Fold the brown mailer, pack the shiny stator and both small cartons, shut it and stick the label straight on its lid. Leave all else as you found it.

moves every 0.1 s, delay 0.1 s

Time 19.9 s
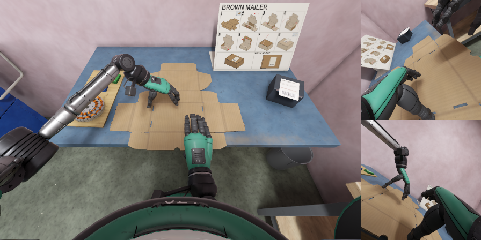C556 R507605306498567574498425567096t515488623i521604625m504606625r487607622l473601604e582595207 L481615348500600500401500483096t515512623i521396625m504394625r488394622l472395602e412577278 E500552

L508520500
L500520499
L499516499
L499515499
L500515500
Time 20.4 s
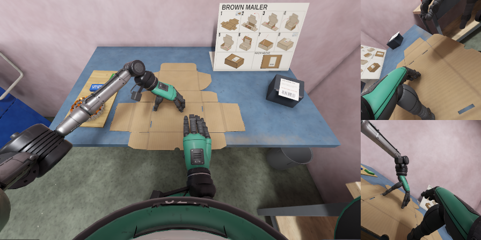C556 R507605305498567575498425567096t515488623i521604625m504606625r487607622l473601604e582595207 L487623348501600500400501500096t515512623i521396625m505394625r488394622l472395602e419578281 E500552

R501500501 L499515499
hold
Lt500499500m499499502
hold
hold
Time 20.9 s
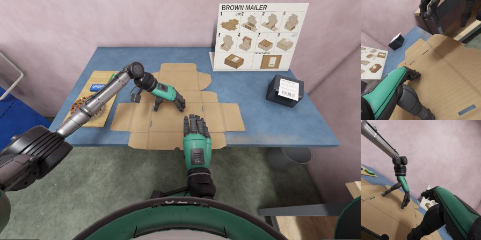C556 R507605306498567575498425567096t515488623i521604625m504606625r487607622l473601604e582595208 L487624348503600501400503500096t515513623i521396625m505395624r488394622l472395602e419579281 E500552

Lm498498503
Lt499498501
R501500504
Lt500498501
Lt500498500
Lm498497501
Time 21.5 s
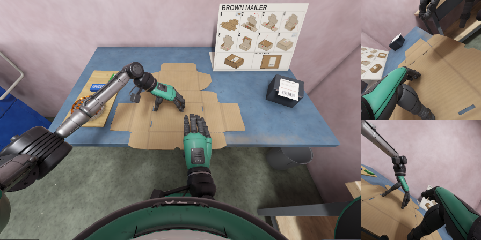C556 R507605306498567575498425567096t515488623i521604625m504606625r487607622l473601604e582595208 L487624348504600501400504500096t515513623i521396625m505395625r488394622l472395602e419579281 E500552

hold
hold
Lt500497500m497497501
hold
R500501502 Lt500496500
R500509501504500500500 Lt500495501
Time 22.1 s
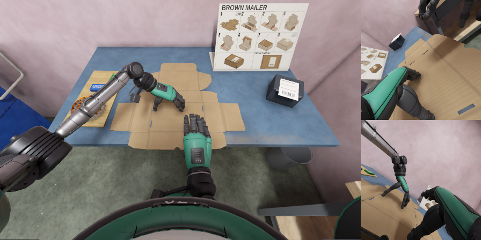C556 R507605306498567575498425566096t515488623i521604625m504606625r487607622l473601604e582595208 L487624348504600501400504500096t515512622i521396625m504394625r488394622l472395602e419579281 E500552

R501521500510500500500
R501527500512500501500 L501514500
R501526502510500501500
R500519506505500500500 Lt500496501
R500509510
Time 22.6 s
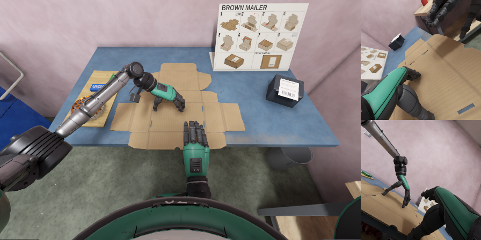C556 R507614306497554584498416554096t515488623i521604625m504606625r487607622l473601604e583595212 L487624348504600501400504500096t515512622i521396625m504394625r488394622l472395602e419579281 E500552

R501502512500500500500
R501501511
R501497508499500500500
R501491505498500500500
R501487505497500500500t501505502
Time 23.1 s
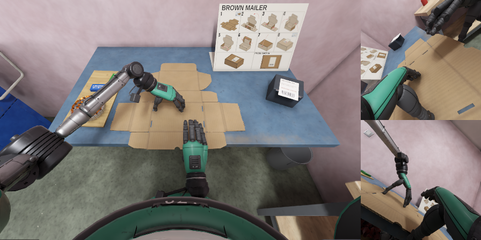C556 R507616310498553585498415553096t515484622i521604625m504606625r487607622l473601604e582597214 L487624349504600501400504500096t515512622i521396625m504393625r488394622l472395602e419579281 E500552

R501485506496500500500t501506502
R501484509495500500500t501507503
R501484511494500500500t500509503
R500486514494500500500t500510503 Lm498500502
R500488516495500500500t501511504 Lt500496501
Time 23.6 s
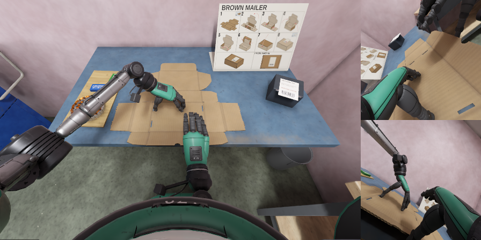C556 R507608312498560580498420560096t515482621i521604625m504606625r487607622l473601604e581597212 L487624349504600501400504500096t515512622i521396625m503392625r488394622l472395602e419579281 E500552

R504490520494499500500t501511504 Lm498501502
R510491527492497500500t502512504
R514494533490495500500e508502522 Lm500502501
R515498535488493499500t500511503e515500532 Lt501497501m501503501
R516501536487491498500e521496539
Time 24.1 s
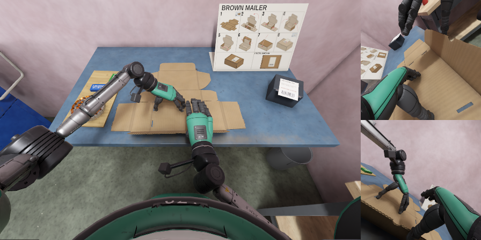C556 R510603323494571570495429571096t517488623i521604625m504606625r487607622l473602604e580598218 L487624349504600502400504500096t515511622i521396625m501391625r487394622l472395602e419579281 E500552

R516503536487490498500t497507502e524492543 Lm502504502
R514506535487492497500e521490543 Lm502504502
R509510533488494497500t495506501e513491540 Lm503505502
R505514531489496497500t494506501
R503517527490497497500t493505501 Lm503506502
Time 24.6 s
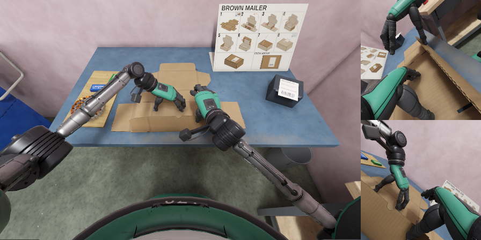C556 R515605339488586550481448583096t519490624i521604625m504606625r487607622l472602604e589595239 L487624349503600502400503500096t515511623i521396625m502391625r488394622l472395602e419579281 E500552

R501518522493498498500t493504501 Lm504506502
R501518517496499498500t494503500 Lm504507502
R503518512
R504518510 Lm504508502
R504517508t494509502 Lm505509502
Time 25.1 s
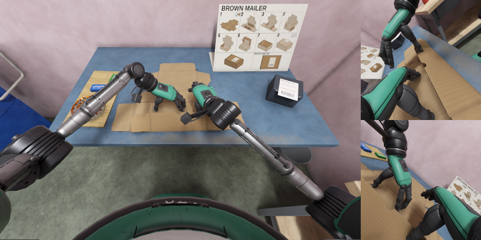C556 R515610347489591539476459588096t516485622i521604625m504606625r487607622l472602603e588594250 L487624349503600502400503499096t515511623i521396625m502391625r488394622l472395602e419579281 E500552

hold
R505513505501500499500t494511503 Lm505510502
R506509502501499499500t494512503 Lm505510503
R507503497500497499500 Lm505511503
R508496491499496499500t492510502
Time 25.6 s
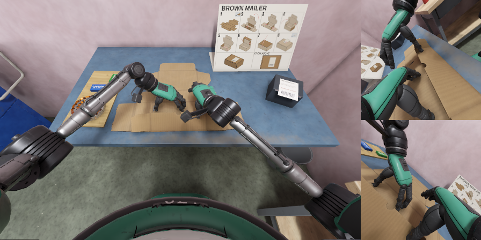C556 R515611347489593536476462589096t517487623i521604625m504606625r487607622l472602603e588593251 L487624349503600502400503499096t516511623i521396625m503391624r488394622l472395602e419579281 E500552

R507492485498495499500 Lm505512503
R504491480497494498500t495505500
R505493476495489497500t498502500 Lm504513503
R508494470491482495500t500500499 Lt498496501
R510493471490477494500t501498499
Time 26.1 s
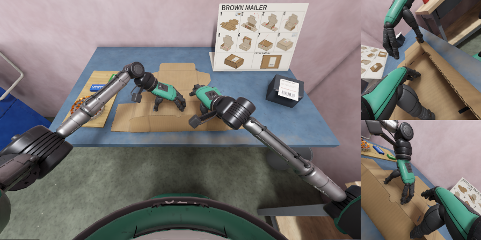C556 R517606336488595529464468588095t510496624i521604625m504606625r487607622l472603603e597588249 L487624349503600502400503499096t517512623i521396625m504391625r488394622l472395602e419579281 E500552

R512493477491475495500t502497499 Lm504514503
R513494482493474496500t503496500 Lt497496501
R513496484495473498500t504494500
R513499485498473500500
R513502486500474503500 Lm503514503
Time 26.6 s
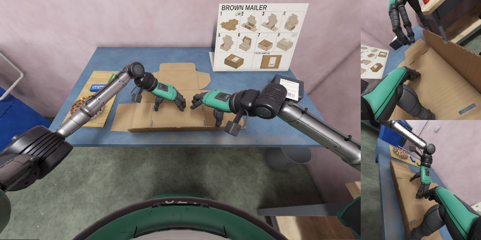C556 R522602323488599512425483564096t513490624i521604625m504606625r487607622l472603603e613571251 L488624349504600502400504499096t516512623i521396625m504392625r488394622l472395602e419579280 E500552

R511504487501475506500
R509506490501476508500
R507508494502477512500 Lt497495501
R505510497503479516500 Lm504514503
R502509499502486513500 Lm504515503
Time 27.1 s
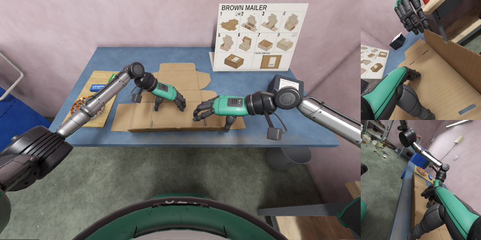C556 R526603316474596507407473527096t515488623i521604625m504606625r487607622l472603603e618564247 L488624349504600502400504499096t516512623i521396625m504393625r488394622l472395602e419579281 E500552

R500505501501494506500
hold
Lt497496500
hold
hold
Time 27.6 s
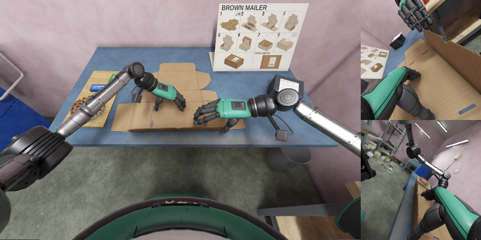C556 R527605315459591505409459510096t515488623i521604625m504606625r487607622l472603603e617568246 L488624349504600502400504498096t515512623i521396625m504393625r488394622l472395602e419579281 E500552

Lm503516502
R500501501
hold
hold
Lm503516503
Lt498496501
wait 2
R501504510499486506500
R500506520499474512500 Lm504516502
R496503531500480510500 Lt499496501
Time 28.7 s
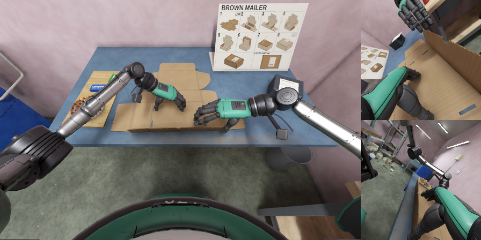C556 R527606317457590501410457503096t515488623i521604625m504606625r488607622l472603603e614570249 L488624349504600502400504499096t514511622i521396625m503393625r488394622l472395602e419579281 E500552

R491502537500492504500
R482502536t499500500
R473504531t498500500 Lt499496501
R469503518t497500500
R468502505t497501500
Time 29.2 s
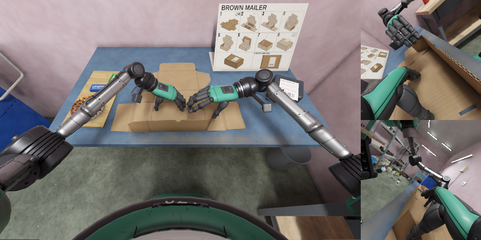C556 R521607331449585492415448487096t517487623i521604625m504606625r488607622l472603603e597579267 L488624349504600502400504499096t515512622i521396625m504394625r488394622l472395602e419579281 E500552

R471503494t497502500 Lm503515503
R475502489
R479503485t499502501e501504494 Lm502514503
R483504483e504503493
R488505483t500502501
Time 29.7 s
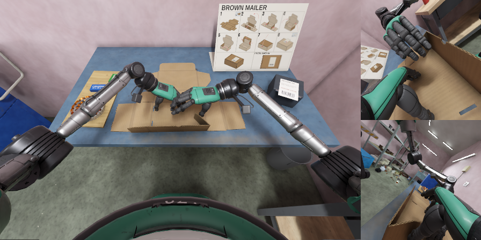C556 R505608330449586492415449487096t513487622i521604625m504606625r488607622l472603603e592582269 L488624349504600502400504499096t515511623i521396625m505394625r488394622l472395602e419579281 E500552

R491505484t501502501 Lt500497500
R495503490
R500500499t502502501
R508493511 Lt500496501
R517485520t502501501
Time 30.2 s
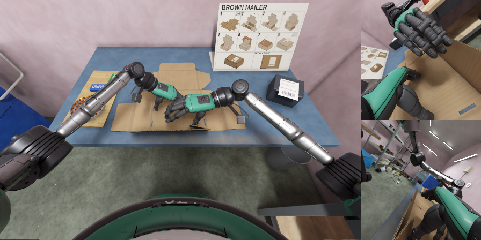C556 R501610323449586493415449487096t513488623i521604625m504606625r488607622l472603603e594583265 L488624349504600502400504499096t515511622i521396625m504394625r488394622l472395602e419579281 E500552

R525482518t502501500 Lt501496501
R529483511t501500500
R525486505t501499500 Lm502514502
R519487501500501500500t500499500
R517485504500506501500
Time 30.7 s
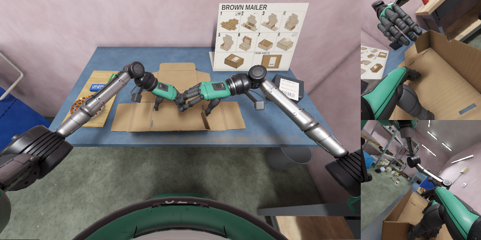C556 R514601329449586493415448487096t515489623i521604625m504606625r488607622l472603603e598578267 L488624349504600502400504499096t515511622i521396625m504394625r488394622l472395602e419579281 E500552

R519482512500511501500
R521490527499517502500
R522501543500522503500e504498496
R523510551500521504500e497501502
R525515553501518505500e489505509
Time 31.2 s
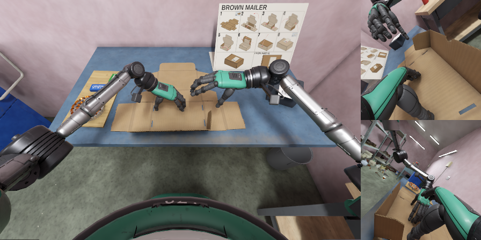C556 R525595340446584506417445508096t515488623i521604625m504606625r488607622l472603603e603576263 L488624349504600502400504499096t515511622i521396625m504394625r488394622l472395602e419579281 E500552

R526520553502513506500e481506517
R525523551502508506500 Lt502496501
R520528546502505504500
R513532540501503502500
R505528526501501501500 Lm502513502
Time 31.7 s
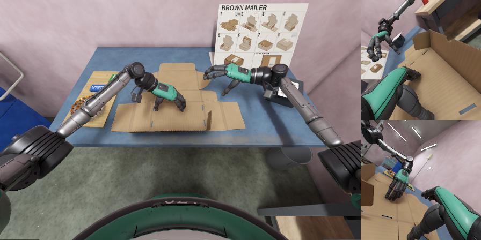C556 R538606368440577519427437524096t515488623i521604625m504606625r488607622l472603603e592578274 L488624349504600502400504499096t515511622i521396625m504394625r488394622l472395602e419579281 E500552

R498519510
R497513502
R498510501 Lm502513503
R499507501
hold
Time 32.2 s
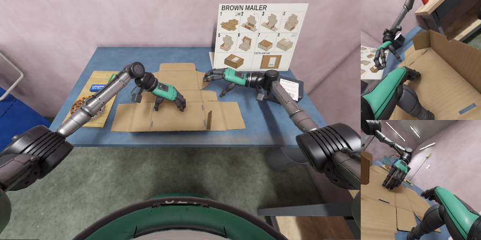C556 R539615374439576521428435524096t516488623i521604625m504606625r488607622l472603603e583576282 L488624349504600502400504500096t515511622i521396625m504394625r488394622l472395602e419579281 E500552

hold
hold
Rt499498499
hold
Lt503496501
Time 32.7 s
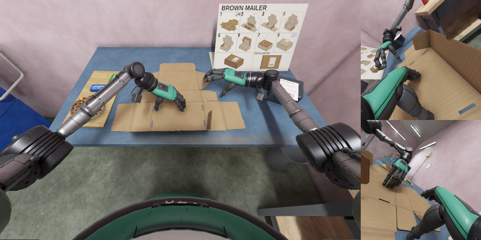C556 R539615374440577521427436524096t516489623i521604625m504606625r488607622l472603603e583576282 L488624349504600502400504500096t515511622i521396625m504394625r488394622l472395602e419579281 E500552

R497504501t498498499
R492502501t498497499
R489501500500500501500
R489501500
R492502501
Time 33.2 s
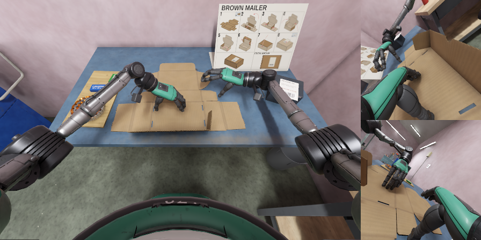C556 R536615374440577521427436524096t514486622i521604625m504606625r488607622l472603603e583577281 L488624349504600502400504500096t515511622i521396625m504394625r488394622l472395602e419579281 E500552

R492502501t501501500
R492502500t501502501
R492502500t502503501
R493502501t503504502
R496500501t503503501
